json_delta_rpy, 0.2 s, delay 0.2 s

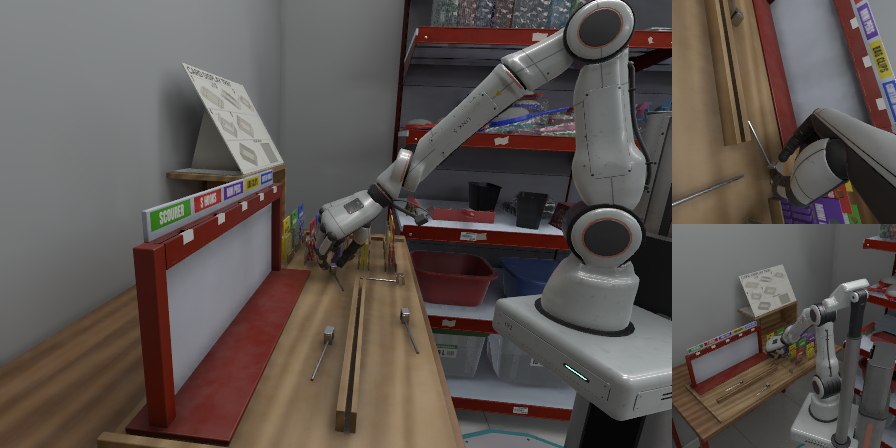R 495 -326 41, 10 -44 -89, 97 23 -1, 9, tips 22 45 175, 23 89 176, 9 61 103, -14 57 92, -30 56 83. Base. Camera 747 511 356, -28 -93 -24, -96 28 4

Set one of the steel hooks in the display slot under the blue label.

{"arm": {"grip": 0.02, "thumb": {"thumb_x": -0.7, "thumb_y": -8.5, "thumb_z": 2.6}, "index": {"index_x": -1.6, "index_y": 7.9, "index_z": 3.3}, "middle": {"middle_x": 0.0, "middle_y": -0.7, "middle_z": 1.7}, "ring": {"ring_x": 0.0, "ring_y": -0.8, "ring_z": 1.7}, "little": {"little_x": 0.0, "little_y": -1.1, "little_z": 1.1}}}
